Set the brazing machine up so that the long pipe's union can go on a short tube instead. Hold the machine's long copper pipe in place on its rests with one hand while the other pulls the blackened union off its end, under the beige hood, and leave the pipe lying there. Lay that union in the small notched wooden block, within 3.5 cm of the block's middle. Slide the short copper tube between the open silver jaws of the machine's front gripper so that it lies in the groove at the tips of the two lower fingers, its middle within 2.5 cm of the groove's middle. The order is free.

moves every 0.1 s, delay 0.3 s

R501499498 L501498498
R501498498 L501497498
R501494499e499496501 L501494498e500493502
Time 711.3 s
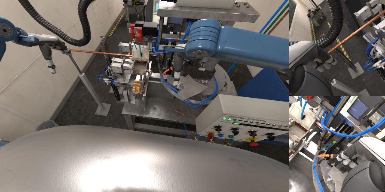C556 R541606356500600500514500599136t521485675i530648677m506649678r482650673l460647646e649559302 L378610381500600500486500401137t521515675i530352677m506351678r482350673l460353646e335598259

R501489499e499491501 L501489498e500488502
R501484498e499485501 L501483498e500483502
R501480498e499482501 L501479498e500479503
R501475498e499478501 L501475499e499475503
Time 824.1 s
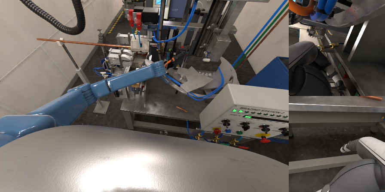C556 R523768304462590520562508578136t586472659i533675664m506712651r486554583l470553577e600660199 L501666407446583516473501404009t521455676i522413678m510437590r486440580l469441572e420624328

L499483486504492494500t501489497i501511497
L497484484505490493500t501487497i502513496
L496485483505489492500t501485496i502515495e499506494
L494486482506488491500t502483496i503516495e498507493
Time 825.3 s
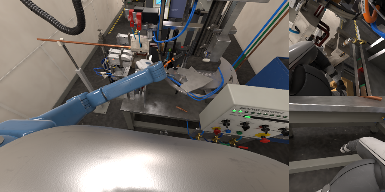C556 R523768304462590520562508578136t586472659i533675664m506712651r486554583l470553577e600661199 L498650390471594519517524405009t522454676i522413678m510436589r486439579l469441572e417633319

L500499499500500501500t501492498i501509497
Lt501493498i501507498
R500498499
R500497499
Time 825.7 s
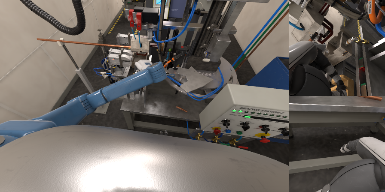C556 R523768304462590520562508578136t586472659i533675664m506712651r486554583l470553577e600661199 L498650389472594518520525405009t522455676i522413678m510436589r486439579l469441572e417634319

R500495499e500496502 Le500496499
R500493500e499492502 L500500499e499494498
R500490500e499490502 Le499492496
R500488499e500489502 Le499493496
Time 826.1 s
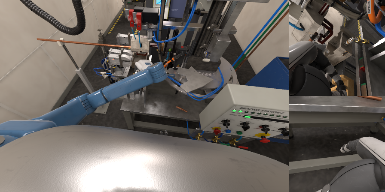C556 R523768304462590520562508578136t586472659i533675664m506712651r486554583l470553577e601660199 L498650389471594519519525405010t522455676i522412678m510436589r486439579l469441572e417633319

R500486499e500487501 Le498491495
R500485500e499486501 Le498489495
R499483500e499484502 Le498488494
R499481499e500482502 Le498487494
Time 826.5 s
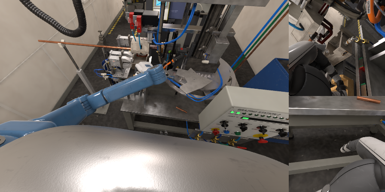C556 R523768304462590520562508578136t586472659i533675664m506712651r486554583l470553577e601660199 L498655389471594519519525405010t522455676i522412678m510436589r486439579l469441572e417634317

R500480499e500481502 Le498486493
R500479499e500480501 Le498485493
R500478499e500479501 Le498484493
R500477499e500479501 Lt501491498i501509498e499484493
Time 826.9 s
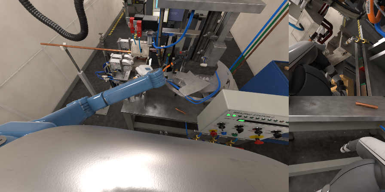C556 R523768304462590520562508578136t586472659i533675664m506712651r486554583l470553577e601660199 L498663389471594518519525405010t522455676i522412678m510436589r486439579l469441572e416637314

R500477500e500479501 Lt501493498i501508498e499484493
R500476500e500479501 Le499484493
R500476500e500479501 Lt501491498i501510497e499483494
R500476499e500479501 Lt501492498i501508497e500483494
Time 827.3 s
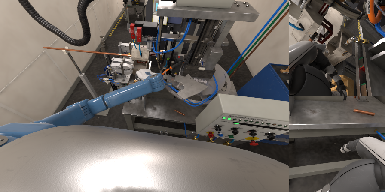C556 R523768304462590520562508578136t586472659i533675664m506712651r486554583l470553577e601659199 L498671389471594518519524405009t522455676i522412678m510436589r486439579l469441572e416639311

R499477499e500479501 Lt501490498i501510497e500484494
R499477499e500479502 Lt501492498i501508498e500484494
R500478500e500479502 Lt501491498e500483494
R500479500e499479502 Li501509498e501482495
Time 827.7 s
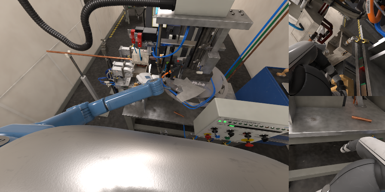C556 R523767304462590520562508578136t586472659i533675664m506712651r486554583l470553577e601659198 L498680389471594518519525405010t522455676i522413678m510436589r486439579l469441572e415641309

R500481499e499479502 Lt501489497i501511497e501483495
R500482499e499480503 L500498499t501488497i502513496e501483495
R500483499e499481503 Lt501486496i502515495e502484496
R499485499e499485502 Lt501484495i502517495e502487497
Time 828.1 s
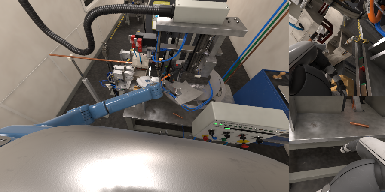C556 R523767304462590520562508578136t586472659i533675664m506712651r486554583l470553577e601659198 L498689389471594518519525405009t522455676i522412678m510436589r486439579l469441572e416642306

R499487499e499488502 Lt501487496i502513496e501490497
R500489499e500490501 Lt500493498i501507498e501492498
R500490500e500492501
R500493499e500495502 L499498499
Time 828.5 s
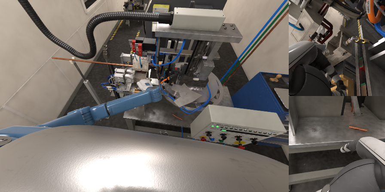C556 R523768304462590520562508578136t586472659i533675664m506712651r486554583l470553577e600660199 L498697389471594518519525405009t522454676i522413678m510436589r486439579l469441572e416644305

Re500497502
R500498499
hold
hold
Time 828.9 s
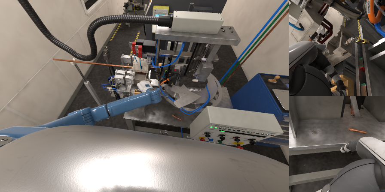C556 R523768304462590520562508578136t586472659i533675664m506712651r486554583l470553577e600660199 L498699389471594519519525405009t522455676i522412678m510436589r486439579l469441572e416645304

hold
L499498498501497499500
L498498498502495498500
L497498498503491496500
L495498498503487495500
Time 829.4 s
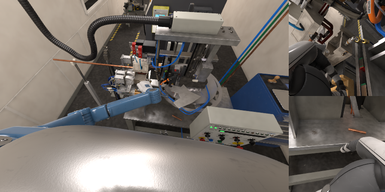C556 R523768304462590520562508578136t586472659i533675664m506712651r486554583l470553577e601660199 L498700389471594519520525405009t522455676i522412678m510436589r486439579l469441572e416646304

L494497498504485495500i501509498
L494497498504484495500t501490498i502511497
L494498497504484494500t501488497i502513496e515505495
L494498497505483494500t501486496i502514496e515504496
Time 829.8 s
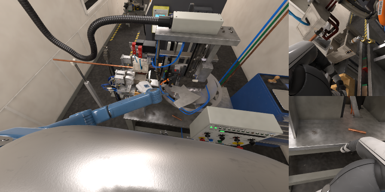C556 R523768304462590520562508578136t586472659i533675664m506712651r486554583l470553577e601660199 L497699388475595518535527410009t522455676i522412678m510436589r486439579l469441572e420648301

L495497497505483495500t501484495i502516495
L494498497504483495500t502482495i503517495
L494498497504484495500
L494498498504484495500t501483495i503518494
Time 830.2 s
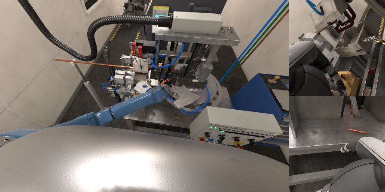C556 R523769304462590520562508578136t586472659i533675664m506712651r486554583l470553577e600661199 L495699388479596519558528423009t522454676i522413678m510436589r486439579l469441572e425651298

L494498499504483494500
L493500500504483494500
L493500502504484495500e515502499
L493500503505484495500e515501501
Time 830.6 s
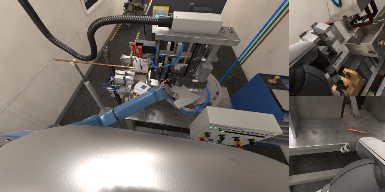C556 R523769304462590520562508578136t586472659i533675664m506712651r486554583l470553577e600661199 L492698387483596520577526441008t522454676i522413678m510436589r486439579l469441572e431654294

L492500504505483495500
L493501504504483494500
L493500504504485494500
L494500502503486495500
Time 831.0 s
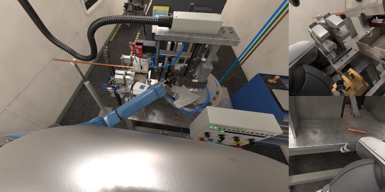C556 R523768304462590520562508578136t586472659i533675664m506712651r486554583l470553577e600661199 L490699389487596523591521463008t522454676i522413678m510436589r486439579l469441572e437655293

L494500501503489497500
L497500501502493498500
hold
Lt501489497i501512496
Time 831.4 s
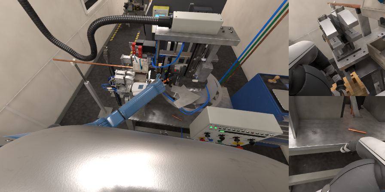C556 R523768304462590520562508578136t586472659i533675664m506712651r486554583l470553577e600661199 L487700390490596525598514485008t522454676i522413678m510436589r486439579l469441572e443655292

Lt501494499i501508498
hold
Lt501493498i501508498
L498499499500500499500
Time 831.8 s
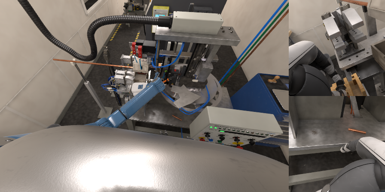C556 R523768304462590520562508578136t586472659i533675664m506712651r486554583l470553577e600661199 L487700391490596526599513489009t522454676i522412678m510436589r486439579l469441572e443655292

L498501499500501498500
L497502499499502497500
L496503499499502496500
L496504499498502495500t501492498
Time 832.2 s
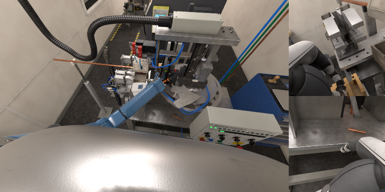C556 R523768304462590520562508578136t586472659i533675664m506712651r486554583l470553577e600661199 L486700391490596526599513489009t522455676i522412678m510436589r486439579l469441572e443655291

L497504499499502495500t501493498
L497502499499502496500
L498502498
L499500498500501499500
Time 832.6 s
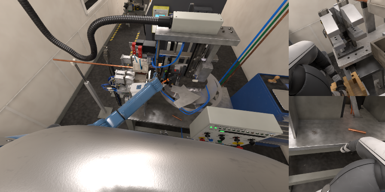C556 R523768304462590520562508578136t586472659i533675664m506712651r486554583l470553577e600660199 L486702391497597524599507486009t522455676i522412678m510436589r486439579l469441572e440656290

hold
hold
hold
L499499500
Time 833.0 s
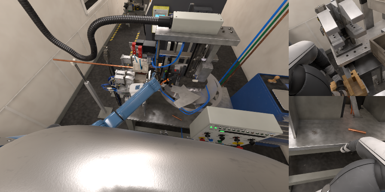C556 R523768304462590520562508578136t586472659i533675664m506712651r486554583l470553577e600661199 L485703391500597523599504484009t522455676i522412678m510436589r486439579l469441572e439657289

L497500500
L496501500
L496503499
L497503499
L499503499
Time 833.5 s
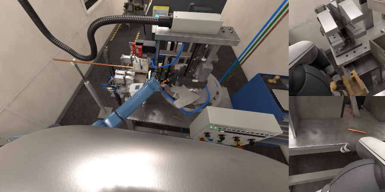C556 R523768304462590520562508578136t586472659i533675664m506712651r486554583l470553577e600661199 L485704391500597523599504484009t522455676i522412678m510436589r486439579l469441572e438657288

L500503499
L500503499
L499502499
L499501499
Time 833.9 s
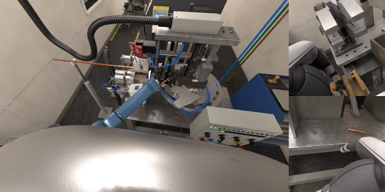C556 R523768304462590520562508578136t586472659i533675664m506712651r486554583l470553577e601661199 L484705391500597523599504484009t522455676i522412678m510436589r486439579l469441572e438657288

L499502499
hold
L500501499
L500502499
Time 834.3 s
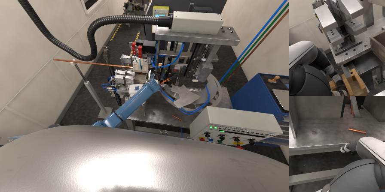C556 R523768304462590520562508578136t586472659i533675664m506712651r486554583l470553577e600661199 L484707391500597523599504484009t522455676i522412678m510436589r486439579l469441572e438657288

L499499499
L499498499t499492498
Li501509498
hold
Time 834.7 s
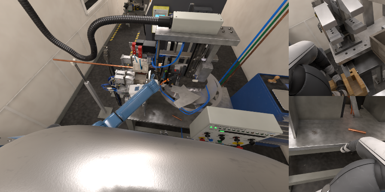C556 R523768304462590520562508578136t586472659i533675664m506712651r486554583l470553577e600661199 L484707391500597523599504484009t522454676i522412678m510436589r486439579l469441572e439657288

hold
hold
Lt500494499i501507498
Lt500498499i500503499
